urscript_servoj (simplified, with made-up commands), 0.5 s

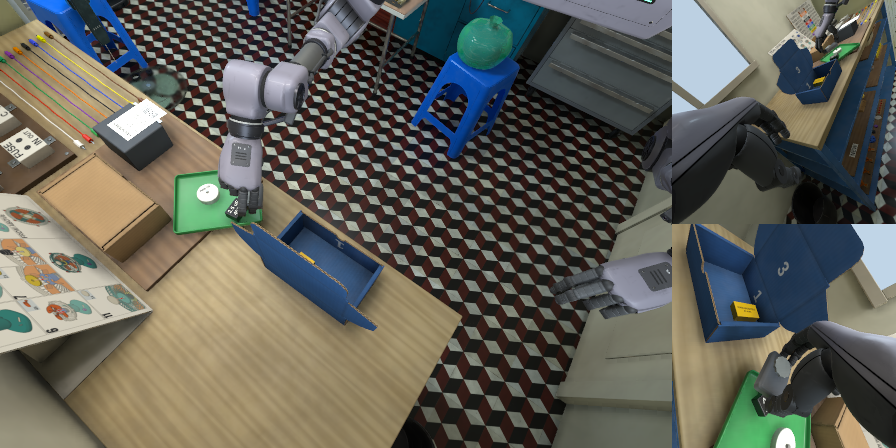R joints 1 35 105 39 -64 -25, 493 -425 908, 10 -18 -98, 88 48 0, 55, tips 14 10 125, 23 80 125, 5 81 125, -12 43 55, -28 40 51. L joints -6 19 131 50 -78 -30, 419 201 973, 16 -19 -97, -62 74 -25, 45, tips 15 -17 124, 23 -77 125, 5 -77 125, -11 -40 66, -27 -38 59. Torso joints 520. Base. Camera 750 -130 1506, -42 -15 -89, -45 89 6
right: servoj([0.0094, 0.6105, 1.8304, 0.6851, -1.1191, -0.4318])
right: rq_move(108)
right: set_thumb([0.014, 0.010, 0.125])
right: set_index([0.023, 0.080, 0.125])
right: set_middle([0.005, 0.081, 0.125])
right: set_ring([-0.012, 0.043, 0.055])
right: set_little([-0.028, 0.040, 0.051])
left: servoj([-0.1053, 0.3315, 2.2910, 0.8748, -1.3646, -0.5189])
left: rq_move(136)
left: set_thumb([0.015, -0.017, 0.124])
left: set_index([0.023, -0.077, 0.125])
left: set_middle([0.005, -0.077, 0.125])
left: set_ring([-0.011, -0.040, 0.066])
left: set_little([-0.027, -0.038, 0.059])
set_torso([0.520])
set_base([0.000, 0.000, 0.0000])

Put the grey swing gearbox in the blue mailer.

right: servoj([0.1161, 0.5195, 1.7995, 0.8514, -1.2799, -0.8109])
right: rq_move(148)
right: set_thumb([0.015, 0.023, 0.124])
right: set_index([0.023, 0.074, 0.125])
right: set_middle([0.005, 0.073, 0.124])
right: set_ring([-0.012, 0.044, 0.055])
right: set_little([-0.027, 0.039, 0.051])
left: servoj([-0.1049, 0.3320, 2.2905, 0.8757, -1.3641, -0.5188])
left: rq_move(135)
left: set_thumb([0.015, -0.017, 0.125])
left: set_index([0.023, -0.078, 0.126])
left: set_middle([0.005, -0.077, 0.126])
left: set_ring([-0.012, -0.040, 0.065])
